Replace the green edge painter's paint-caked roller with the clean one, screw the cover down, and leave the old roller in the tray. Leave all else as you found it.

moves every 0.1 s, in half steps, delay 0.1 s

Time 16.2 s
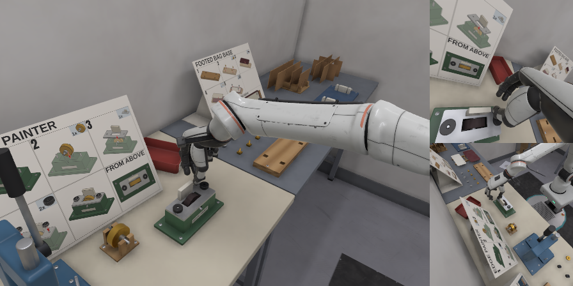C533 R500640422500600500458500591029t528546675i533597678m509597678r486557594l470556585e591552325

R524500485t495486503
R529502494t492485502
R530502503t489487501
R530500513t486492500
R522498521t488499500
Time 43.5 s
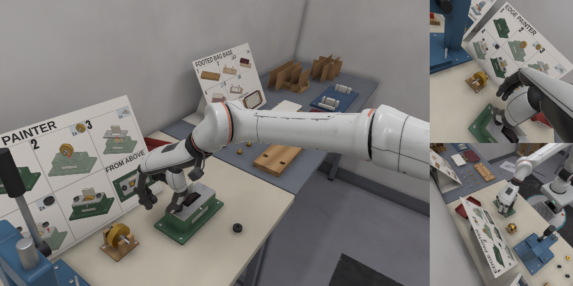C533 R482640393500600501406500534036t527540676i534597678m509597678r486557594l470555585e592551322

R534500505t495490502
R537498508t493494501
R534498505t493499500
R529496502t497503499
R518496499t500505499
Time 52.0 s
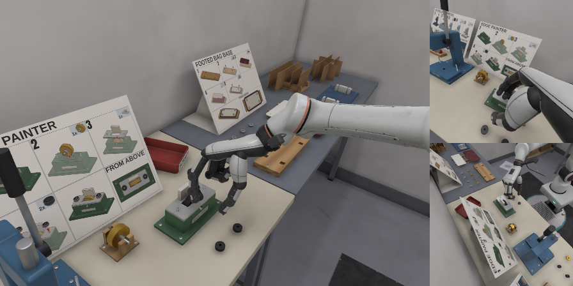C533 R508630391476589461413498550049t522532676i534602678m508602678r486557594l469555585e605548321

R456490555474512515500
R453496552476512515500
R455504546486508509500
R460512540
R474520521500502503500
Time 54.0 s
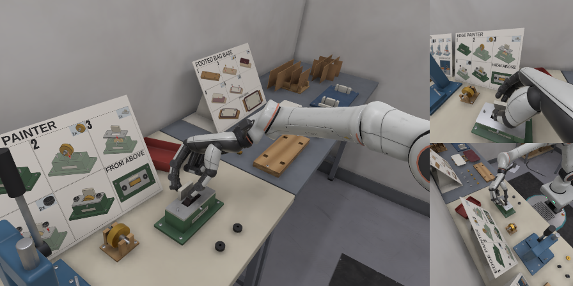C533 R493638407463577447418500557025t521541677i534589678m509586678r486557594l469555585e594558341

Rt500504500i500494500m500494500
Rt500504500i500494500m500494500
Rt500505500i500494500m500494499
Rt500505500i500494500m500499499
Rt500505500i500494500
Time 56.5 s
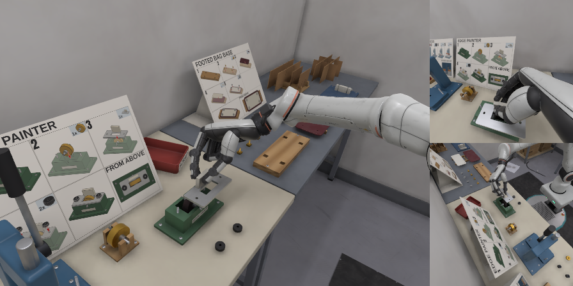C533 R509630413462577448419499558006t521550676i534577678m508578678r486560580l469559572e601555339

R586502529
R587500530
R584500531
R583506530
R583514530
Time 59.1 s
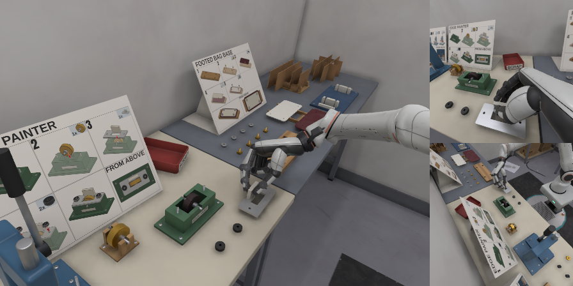C533 R542649424463577447418500557006t521550676i534577678m510578678r486561579l469559572e610560350

R501500498
R501504498
R501508498
R501506498
R501506498
R501504498
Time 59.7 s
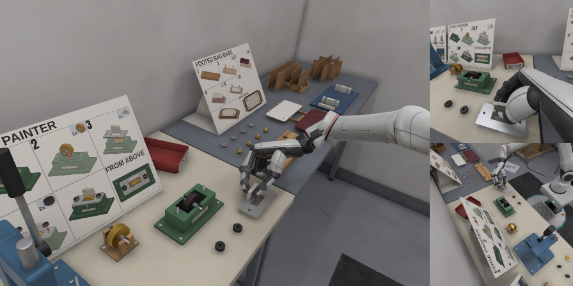C533 R542651424463577447418500557006t521550676i534577678m510578678r486561579l469559572e610561351

R501504498
R501504498
R501506498
R501506498
R501498498
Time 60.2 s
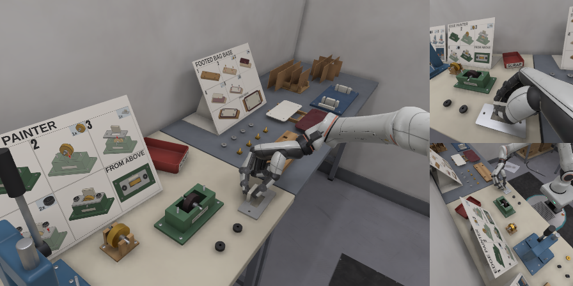C533 R542652424463576447418500557006t522550676i534577678m510578678r486561579l469559572e610561352

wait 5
R500498497t502517495i498491497m498491496
R500496497t501505499i499497499m500497499
Rt500499500i500501500m500501500
Rt500499500i500501500
Rt500499500i500502500m500502500
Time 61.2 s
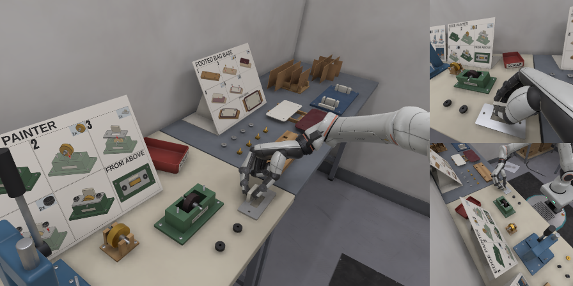C533 R542652424463577447418500557010t521548677i534579679m510579678r486561579l469559572e610561351

Rt500498500i500502500m500502500
R501496498t500495499i500508499m500508499r500499502l500499502
R501492498t500489499i500513499m500513499r500498506l500498505
R501480498t500485500i500517500m500517500r500498505l501496506
R501466498t500487500i500515500m499515500r500498509l501498507
R500446497503500500500t500494500
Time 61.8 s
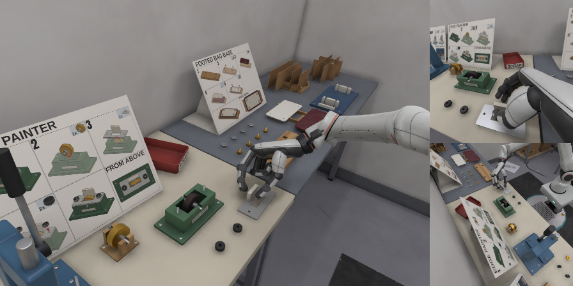C533 R542649424463577447418500557040t521534676i534595678m510596678r486559585l469556578e610560350

R495432494508500496500r500499506l500501504
R479426484516500489500l500500502
R461434476523500482500r500500503l500500502
R441450468528500479500l501500502
R430472463528500479500l501500502
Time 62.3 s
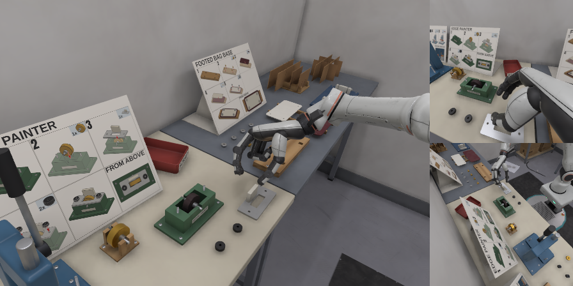C533 R536633422471586458418500558050t521531676i534601678m509602677r486557593l469556583e608552335

R424488458528500479500l501499501
R423494460530500480500
R423494460529500482500
R424494458529500482500
R424496458530500480500
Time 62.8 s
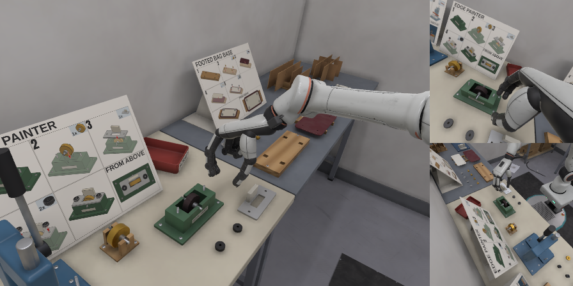C533 R516631413489598483419501558050t521531676i534602678m509602677r486557594l470555585e604548321

R426498459529498482500
R434504465520498490500
R446514472510500497500
R469524484
R488528493
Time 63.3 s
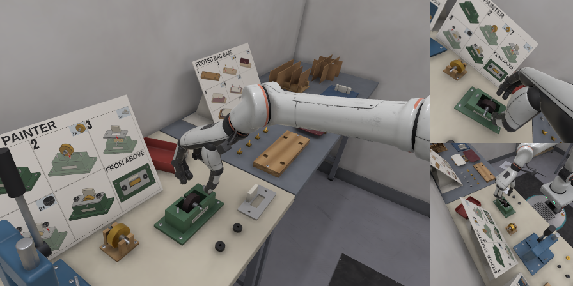C533 R499633405500600500418500558050t521531676i534602678m509602677r486557594l470555585e599548318

R498518499
R501508498
hold
R503500500
hold
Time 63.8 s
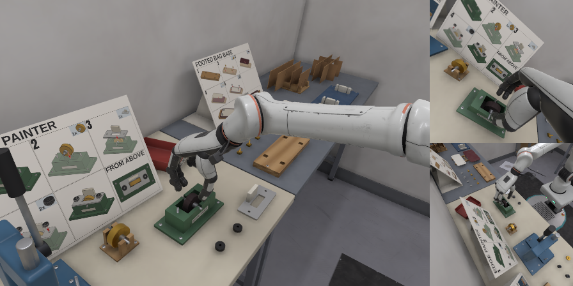C533 R498637405500600500418500558050t521531676i534602678m509602677r486557594l470555585e599548319

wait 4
R503498500
R504498501
hold
hold
hold
R501512498t500504500i500496500m500496500
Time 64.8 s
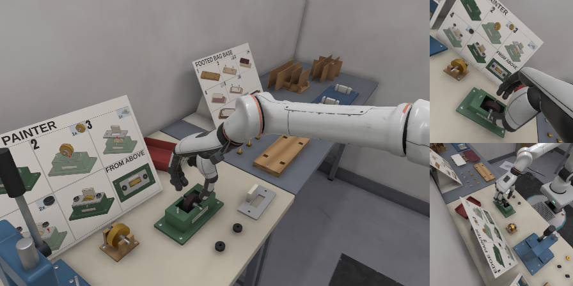C533 R499637405500600500418500558050t521531676i534602678m509602677r486557594l470555585e599548319

R501524498
R503528500i500496500m500496500
R503522500t500503500i500496500m500496500
R503510500i500496500m500496500
Rt500503500i500496500m500496500
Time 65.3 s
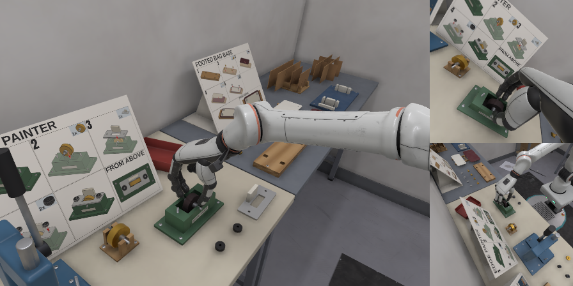C533 R499643405500600500418500558039t521536676i534596678m509596678r486557594l470555585e598549320

Rt500503500i500496500m500496500
Rt500503500i500496500m500496500
Rt500503500i500496500m500496500
Rt500503500i500496500m500496500
Rt500503500i500496500m500496500
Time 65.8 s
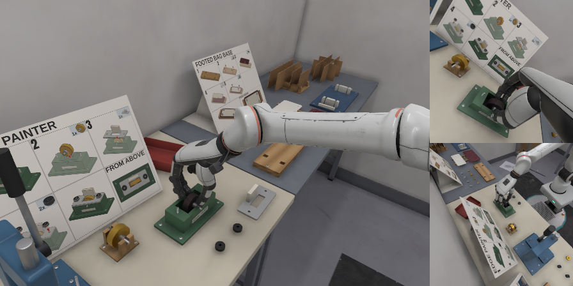C533 R499643405500600500418500558029t522540676i534590678m509590678r486557594l470555585e598549320

Rt500504500i500496500m500496500
Rt500504500i500496500m500496500
Rt500504500i500495500m500496500
Rt499504500i499500500m500501500
Rt499504500
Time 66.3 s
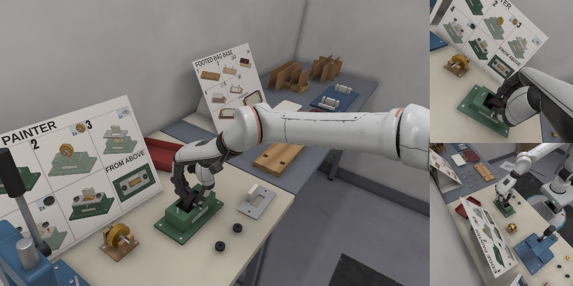C533 R499643405500600500418500558017t522545676i534584678m509584678r486557594l470555585e598549320

Rt500504500m500502500
Rt500503499i500497499m500498499
Rt501511497i499493498m500493498r500500497l500501497
Rt502518494i499489497m500490497r500500496l501500496
Rt502520493i498489497m500491497r500500496l501501496
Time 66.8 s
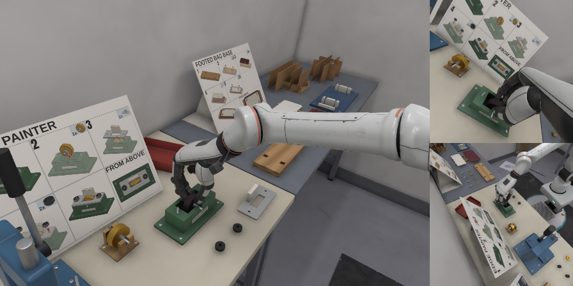C533 R499643405500600500418500558014t521548676i533584678m509584677r486557592l470556583e598549320

R501498498t502521493m499491496r500500496l501501496
Rr499500496
Ri499489496r499500496l500501497
Rr500501496l500501497
hold
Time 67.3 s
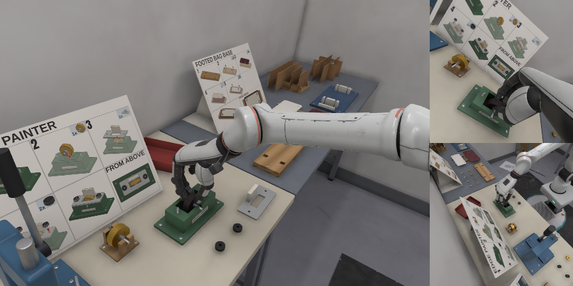C533 R499643405500600500418500558013t521549676i534583678m508583677r486557586l470557577e598549320

Rr500501496l500501497
hold
R503496500r499501497l500501497
R501492498
R501484498r500502498l500501499
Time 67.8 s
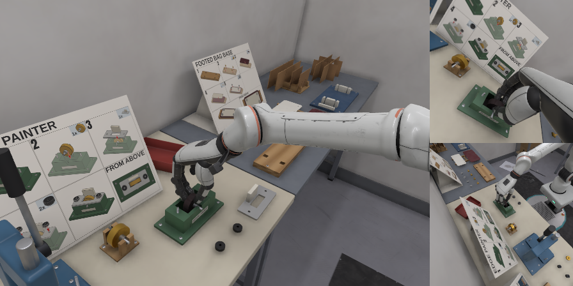C533 R499643405500600500418500558013t521549676i534582678m508583677r486558581l469559573e598549320

R503476500
R503470500
R501464498r499502499
R501454498
R502446501
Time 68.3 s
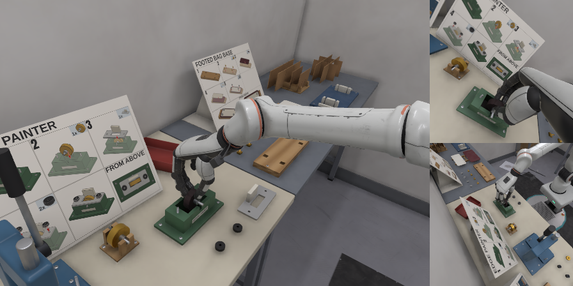C533 R499636405500600500418500558013t521549676i534582678m508583677r486561579l469560572e600548318

R499434504
R496426512
R487438540500502507500
R477462568496502515500
R473486582496504522500
